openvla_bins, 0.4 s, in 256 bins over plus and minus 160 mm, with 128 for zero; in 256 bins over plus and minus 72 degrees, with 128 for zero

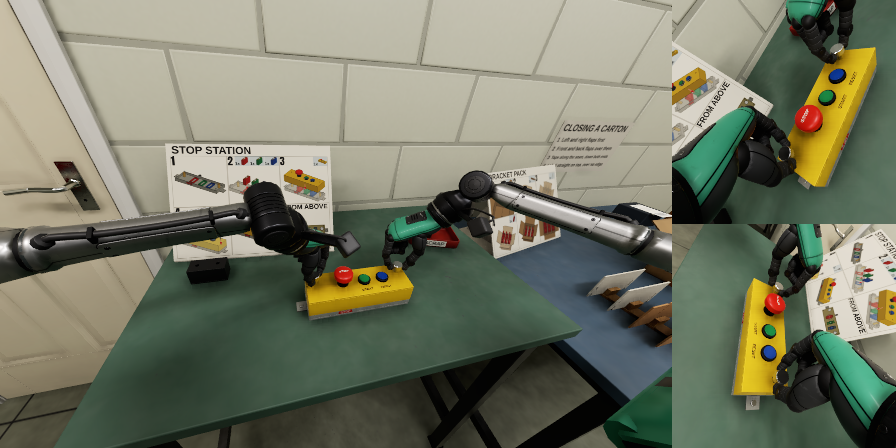R 140 92 507, -4 85 53, -98 -14 14, 5, tips 13 32 124, 19 62 125, 6 43 66, -9 40 58, -21 39 53. L -44 107 462, -6 85 53, -37 47 -80, 5, tips 15 -33 124, 18 -63 125, 7 -43 68, -10 -40 61, -21 -39 55. Base. Camera 1297, 5 -85 -53

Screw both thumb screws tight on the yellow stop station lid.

129 128 128 124 189 166 0 130 128 128 128 128 128 128 129 126 127 129 127 128 129 127 128 127 128 124 188 166 0 128 129 129 128 128 128 128 128 126 128 127 126 128 127 126 128 128 128
